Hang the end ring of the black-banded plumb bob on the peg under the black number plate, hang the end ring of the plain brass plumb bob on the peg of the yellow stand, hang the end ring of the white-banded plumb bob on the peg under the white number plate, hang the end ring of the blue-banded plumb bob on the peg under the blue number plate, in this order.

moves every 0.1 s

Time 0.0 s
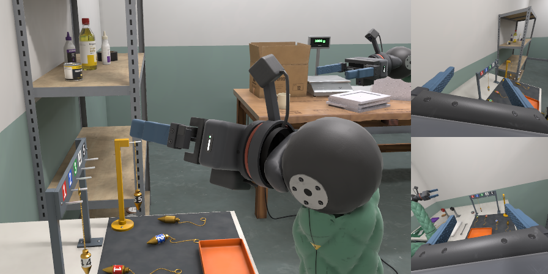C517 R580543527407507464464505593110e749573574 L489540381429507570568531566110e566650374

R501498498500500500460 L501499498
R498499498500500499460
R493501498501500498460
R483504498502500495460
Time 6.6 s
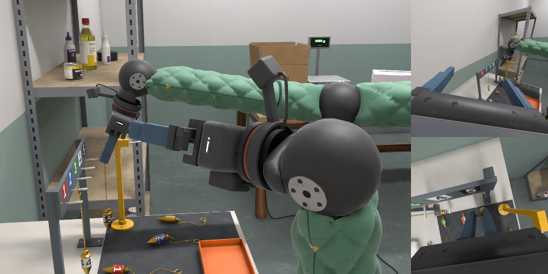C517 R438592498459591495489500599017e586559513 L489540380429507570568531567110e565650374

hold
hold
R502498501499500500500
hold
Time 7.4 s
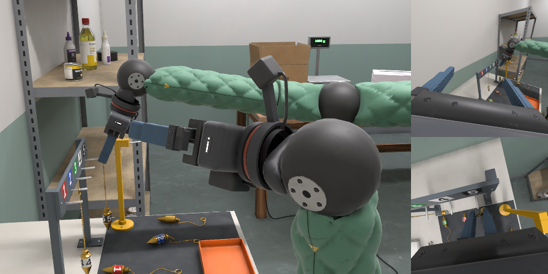C517 R437592498459591495489501599017e586559512 L489540380429507570568531567110e565650374

hold
R502498500
hold
hold
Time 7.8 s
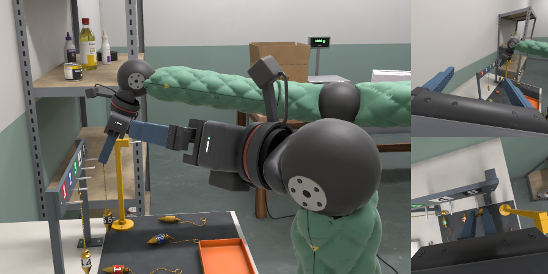C517 R437592498459591495489501599017e586559512 L489540380429507570568531566110e565650374

hold
hold
hold
hold
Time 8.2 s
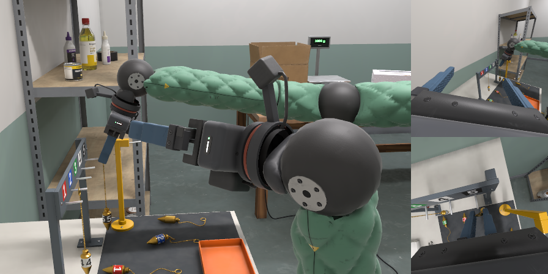C517 R437592498459591495489501599017e586559512 L489540380429507570568531566110e565650374

hold
hold
hold
hold
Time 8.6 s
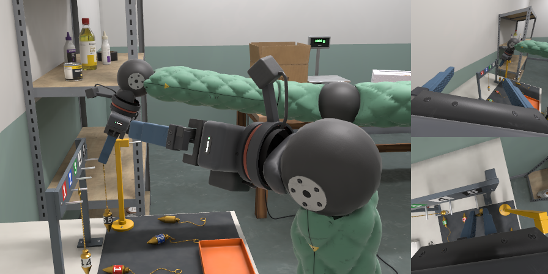C517 R437592498459591495489501599017e586559512 L489540380429507570568531566110e565650374

R501498500
R498498499
R496498499
R494498499
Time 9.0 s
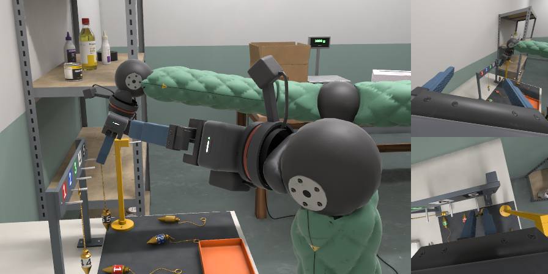C517 R436592498460591495489501599017e584558510 L489540380429507570568531567110e565650374

R493498498
R493497498
R495497500
R495498499
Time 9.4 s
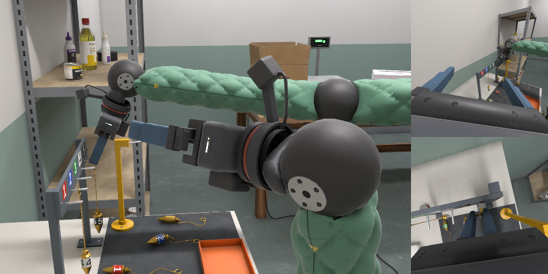C517 R432593497460591494488501599017e581556504 L489540380429507570568531567110e565650374

R498499500
R500500499
R502500500
R503500500
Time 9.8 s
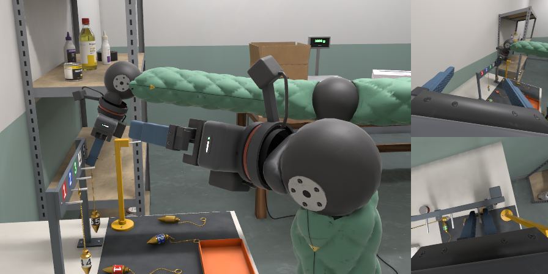C517 R430594497460591495489501599017e580555501 L489540380429507570568531567110e565650374

hold
hold
hold
hold
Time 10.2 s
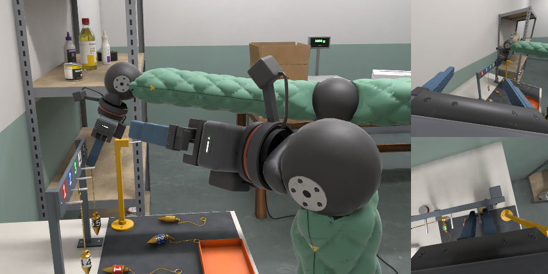C517 R430594497460591495488501599017e580555501 L489540380429507570568531567110e565650374

R503497500
hold
hold
hold
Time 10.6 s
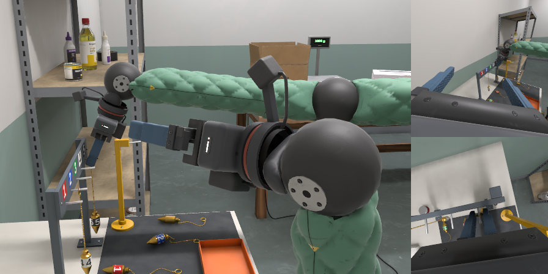C517 R430594497460591495489501599017e580555501 L489540380429507570568531567110e565650374

hold
hold
hold
hold
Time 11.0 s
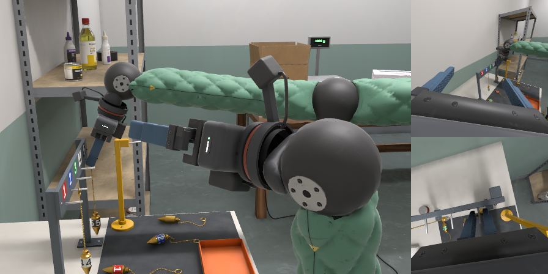C517 R430594497460591495489501599017e580555501 L489540380429507570568531566110e565650374

hold
hold
hold
hold
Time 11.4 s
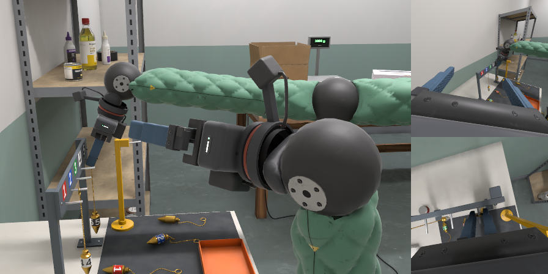C517 R430594497460591495489501599017e580555501 L489540380429507570568531566110e565650374

hold
hold
hold
hold
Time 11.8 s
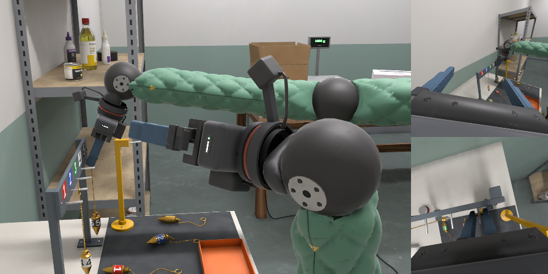C517 R430594497460591495489501599017e580555501 L489540380429507570568531566110e565650374

hold
hold
hold
hold
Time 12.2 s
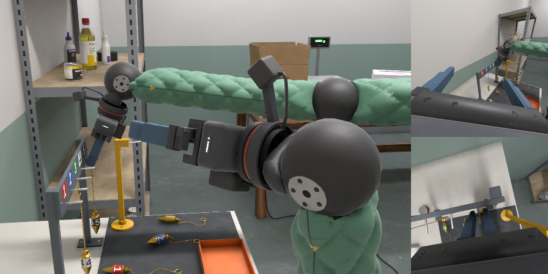C517 R430594497460591495489501599017e580555501 L489540380429507570568531566110e565650374

hold
hold
hold
hold
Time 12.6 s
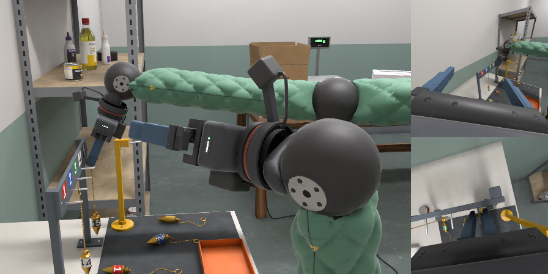C517 R430594497460591495489501599017e580555501 L489540380429507570568531566110e565650374

hold
hold
hold
R503497500500500500511
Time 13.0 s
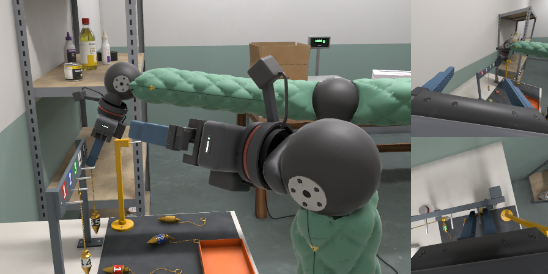C517 R430594497460591495489501599017e580555501 L489540380429507570568531566110e565650374

hold
hold
R504498500
R504497500
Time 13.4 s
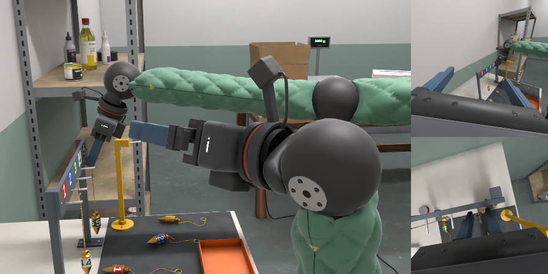C517 R430594497460591495489501599028e580555501 L489540380429507570568531567110e565650374

R506494501
R510491501
R516489503500501500500
R520489506500503500500e505508510
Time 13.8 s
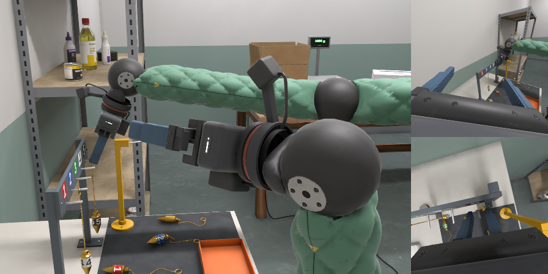C517 R433591497460591495489500599028e582556507 L489540380429507570568531566110e565650374

R523498510499505499500
R525508513499507498500
R528517517499510498500
R532522520499513497500
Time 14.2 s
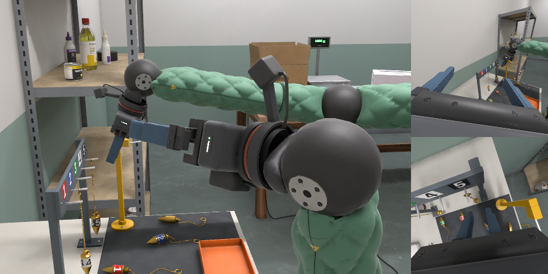C517 R442593502461592498498501600028e590563519 L489540380429507570568531566110e566650374

R535525522499515497500
R535525522499515498500
R536527522499515498500
R535528522499515498500
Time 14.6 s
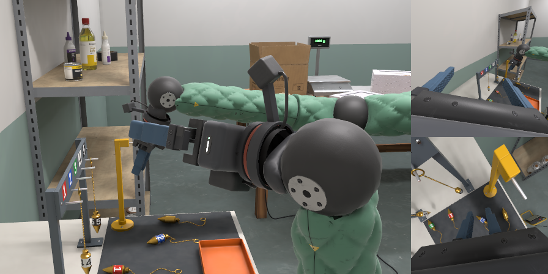C517 R458606513465593507523502597028e601573532 L489540380429507570568531566110e566650374

R533528521499515498500
R533529522500515498500
R532530521500515498500
R532530522500515499500
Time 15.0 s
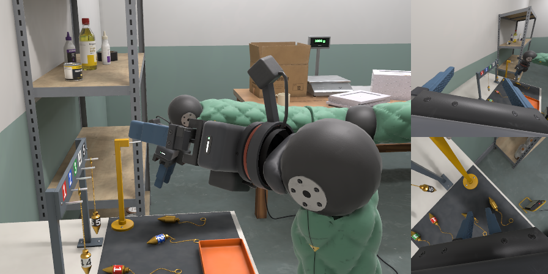C517 R472619522469594514544501590028e612582541 L489540380429507570568531566110e566650374

R533530521500515499500e520524509
R534531521500515499500
R532531520501515500500
R531529520501514500500
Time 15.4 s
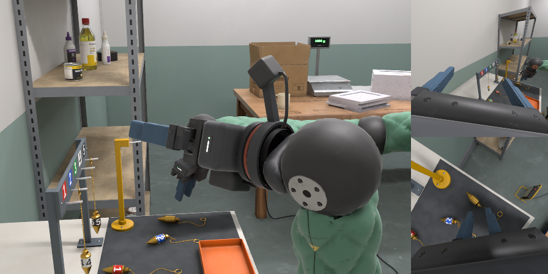C517 R485633531474594521563501577028e623591547 L489540380429507570568531566110e565650374

R528526517501511500500
R524521515501508500500
R518516511500505500500
R512510508500503500500
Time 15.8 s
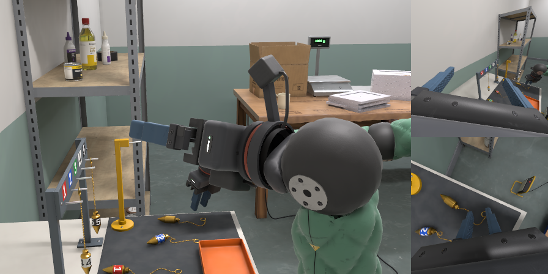C517 R495642537476594525572500569028e632596551 L489540380429507570568531566110e565650374

R507505503
hold
hold
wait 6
R501497499
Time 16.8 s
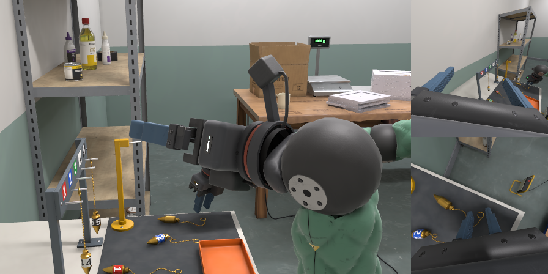C517 R497645538477594525573500568028e633597551 L489540380429507570568531566110e565650374

hold
hold
hold
R501500499
R501502499
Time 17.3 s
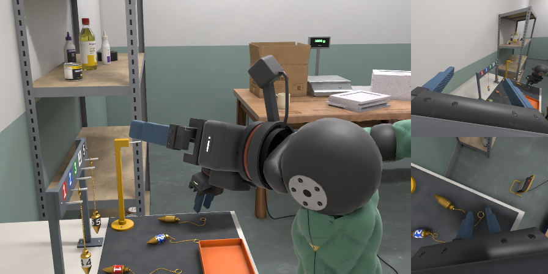C517 R497645538477594525573500568028e633597551 L489540380429507570568531566110e565650374

R501507499500501500500
R500510499
R500512499
R501511500
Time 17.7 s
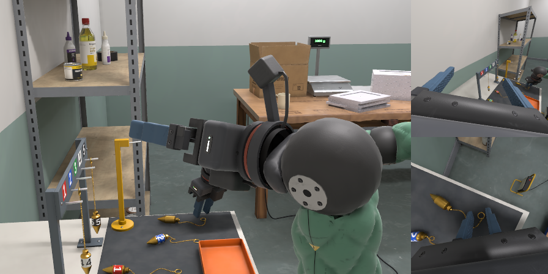C517 R496648538477594525574500567028e633599550 L489540380429507570568531566110e565650374

R502508500
R501504500
R501501499
hold
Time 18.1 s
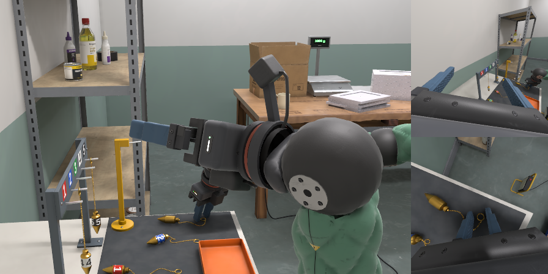C517 R497652538477594525574500567028e633600550 L489540380429507570568531566110e565650374

hold
R501500500500500500472
hold
hold
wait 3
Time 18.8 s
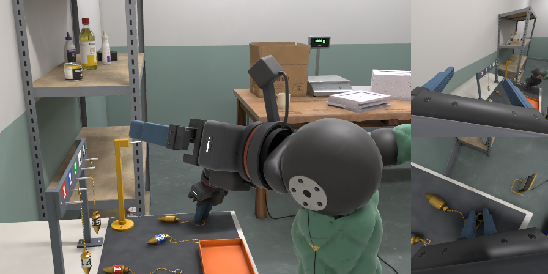C517 R497652538477594525574500567017e633600550 L489540380429507570568531566110e565650374

R501498499
R500494499500499501500
R498488499500498502500
R496483499500497503500
R494480498499495505500
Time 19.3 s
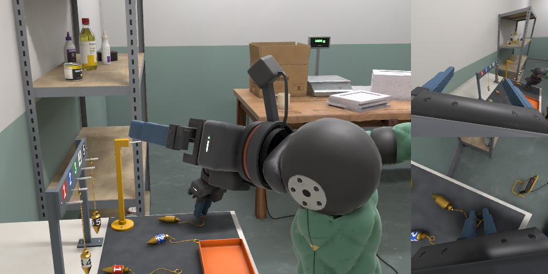C517 R495648538474593525572502569017e634599551 L489540380429507570568531566110e565650374

R491479497499493507500
R487477497499491509500
R484474496499489510500
R482469496500487512500
